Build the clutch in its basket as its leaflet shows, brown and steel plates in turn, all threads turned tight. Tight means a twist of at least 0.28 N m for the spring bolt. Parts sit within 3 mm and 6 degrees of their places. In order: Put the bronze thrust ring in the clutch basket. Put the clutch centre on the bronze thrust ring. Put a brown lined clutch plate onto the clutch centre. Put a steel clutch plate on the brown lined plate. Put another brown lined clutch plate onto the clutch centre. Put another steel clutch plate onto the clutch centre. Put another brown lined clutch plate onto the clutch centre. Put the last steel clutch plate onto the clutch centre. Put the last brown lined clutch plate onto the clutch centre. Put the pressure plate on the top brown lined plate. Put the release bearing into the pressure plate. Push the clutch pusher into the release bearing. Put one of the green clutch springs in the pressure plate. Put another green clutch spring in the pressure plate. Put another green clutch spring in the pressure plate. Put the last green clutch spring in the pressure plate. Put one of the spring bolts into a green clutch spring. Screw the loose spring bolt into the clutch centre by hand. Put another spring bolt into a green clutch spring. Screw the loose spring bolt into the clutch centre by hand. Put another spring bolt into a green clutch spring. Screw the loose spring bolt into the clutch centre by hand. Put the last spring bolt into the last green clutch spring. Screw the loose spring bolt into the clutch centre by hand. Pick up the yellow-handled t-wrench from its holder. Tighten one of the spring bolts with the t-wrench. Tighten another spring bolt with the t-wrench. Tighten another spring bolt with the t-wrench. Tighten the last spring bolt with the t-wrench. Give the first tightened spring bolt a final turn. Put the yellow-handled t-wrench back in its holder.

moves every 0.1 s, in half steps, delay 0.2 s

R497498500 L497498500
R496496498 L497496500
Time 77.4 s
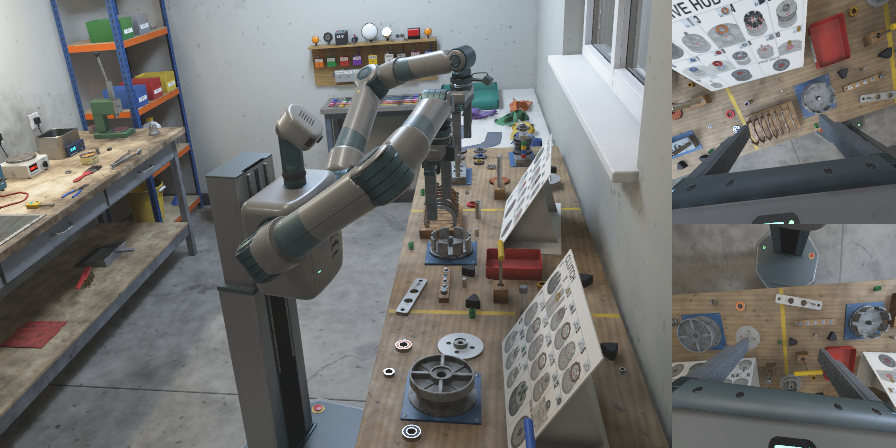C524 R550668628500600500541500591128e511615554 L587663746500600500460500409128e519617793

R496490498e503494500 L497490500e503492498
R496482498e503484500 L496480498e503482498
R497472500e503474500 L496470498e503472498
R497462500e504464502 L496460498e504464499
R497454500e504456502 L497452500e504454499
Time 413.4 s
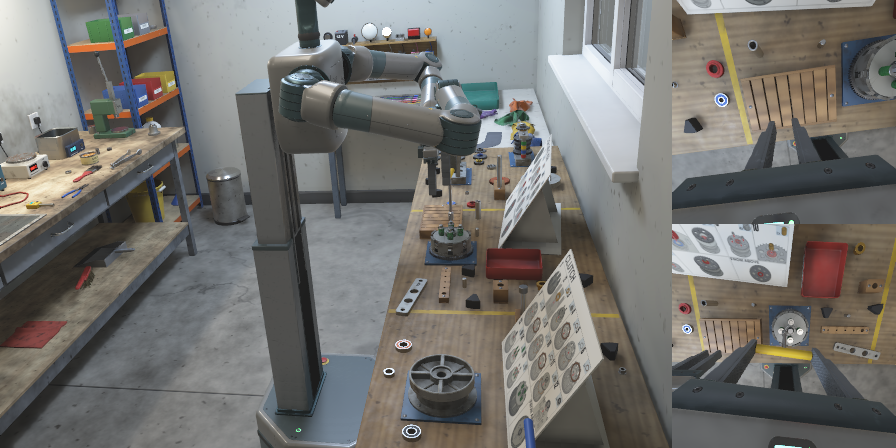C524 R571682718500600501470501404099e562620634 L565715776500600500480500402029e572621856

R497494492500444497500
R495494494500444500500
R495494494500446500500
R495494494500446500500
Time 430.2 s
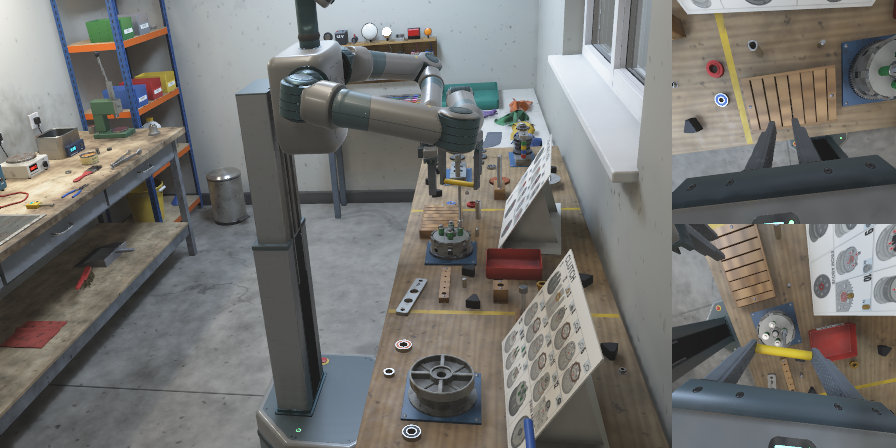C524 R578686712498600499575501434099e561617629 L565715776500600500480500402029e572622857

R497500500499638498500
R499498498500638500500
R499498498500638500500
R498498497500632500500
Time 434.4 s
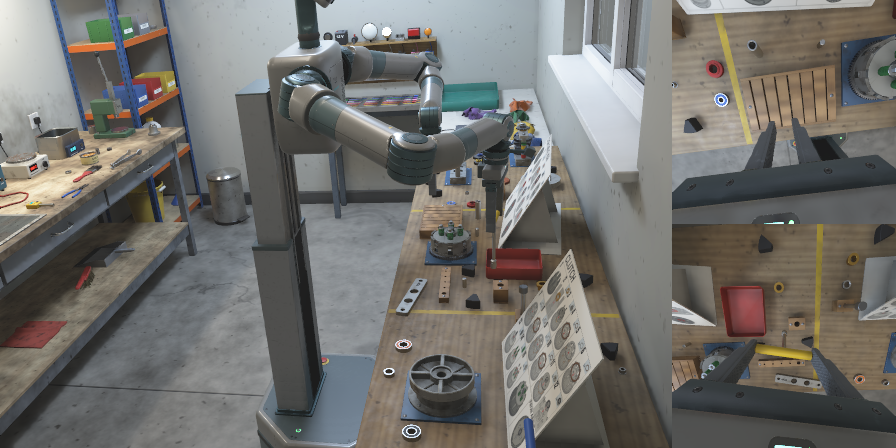C524 R590692647498600502464501407099e529620590 L565715776500600500480500402029e572622857

R502518482499486498500
hold
hold
R498496501
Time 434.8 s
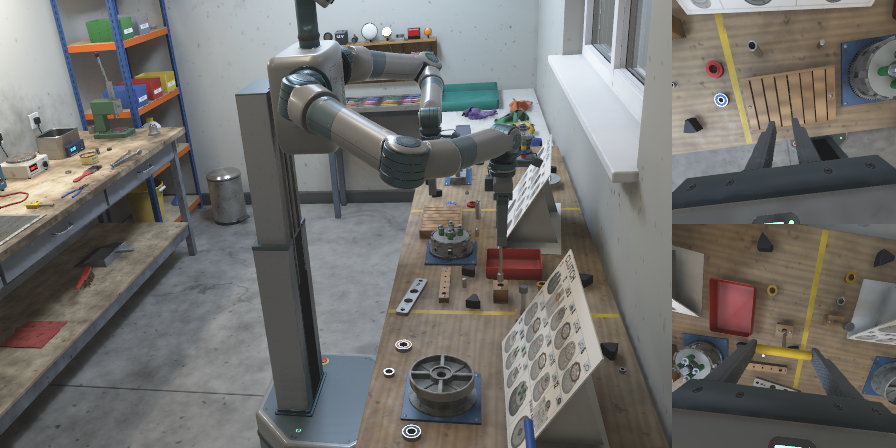C524 R592696638499600501479501402099e524620587 L565715776500600500480500402029e572622857

hold
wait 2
R498496501500498500500
hold
hold
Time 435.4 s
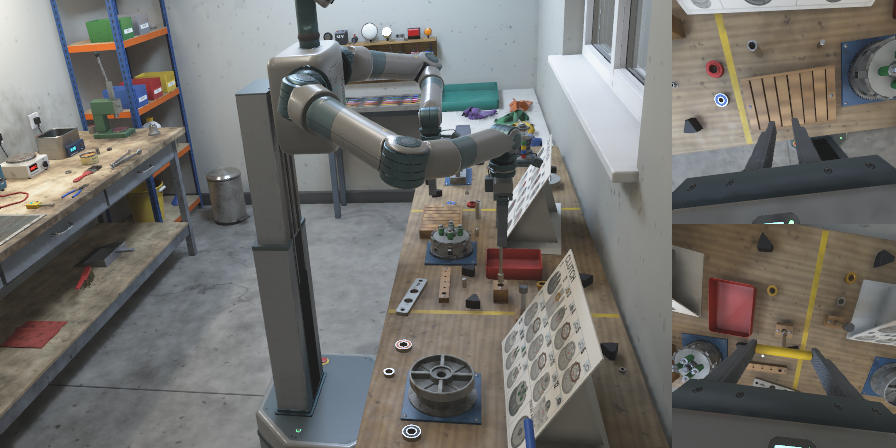C524 R592696638499600501479501402099e524620587 L565715776500600500480500402029e572622857

hold
R498498501
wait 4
R497502502
R497508502500502500500
R497512502
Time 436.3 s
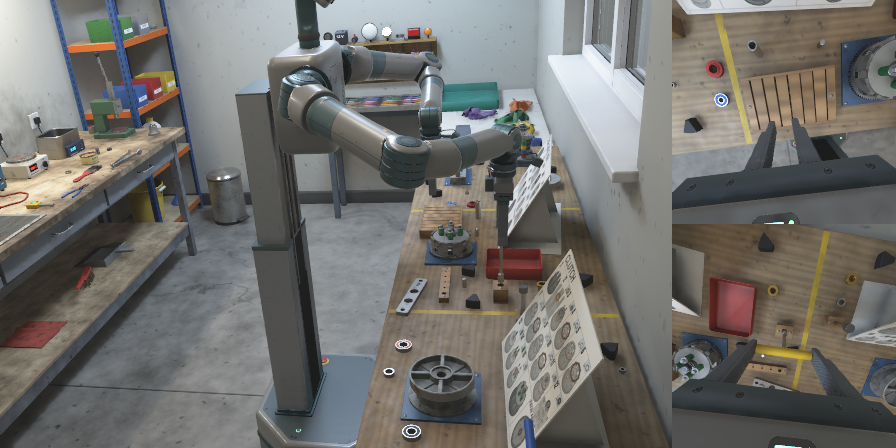C524 R592696638499600501480501402099e524620587 L565715776500600500480500402029e572622857

R496512501
R497510500
R497510500
R498508501
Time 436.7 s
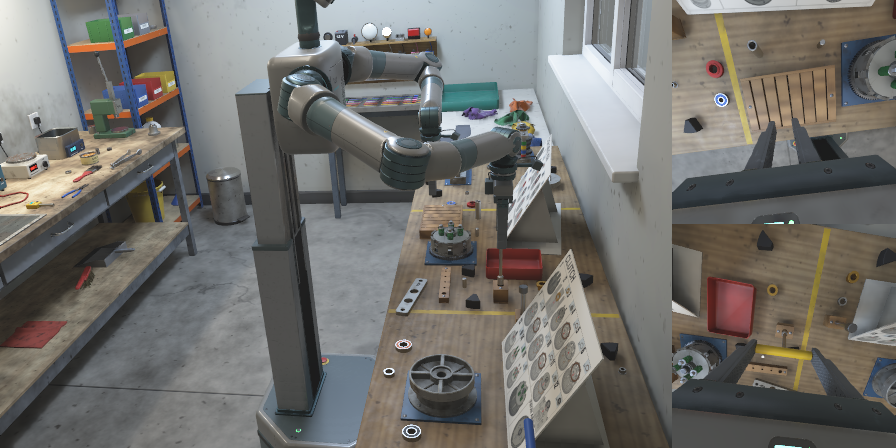C524 R592698639499600501479501402099e524621588 L565715776500600500480500402029e572622857

hold
hold
hold
R496508501
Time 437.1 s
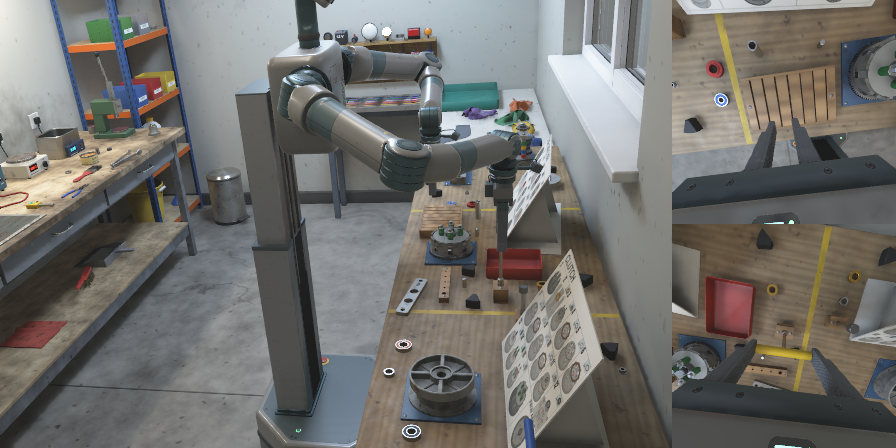C524 R592700639499600501479501402099e524622588 L565715776500600500480500402029e572622857

R496518501
R497532500
R498536501
R498536501
R498528501
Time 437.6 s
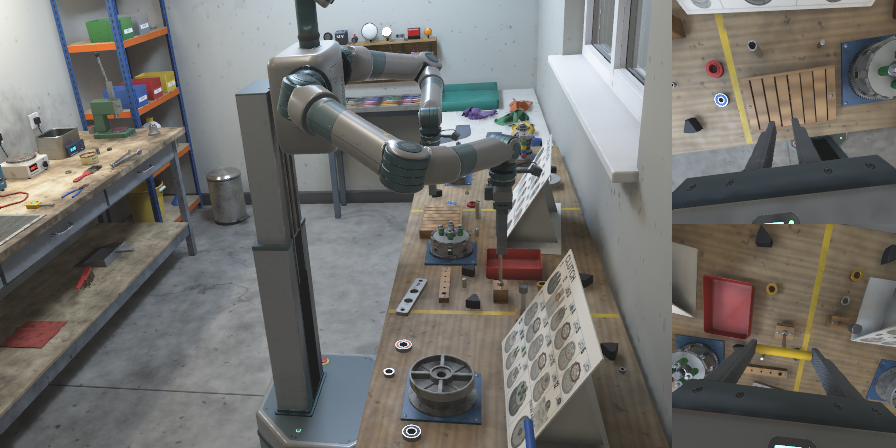C524 R592704639499600501479501402099e524625589 L565715776500600500480500402029e572622857

R497516500
hold
hold
hold
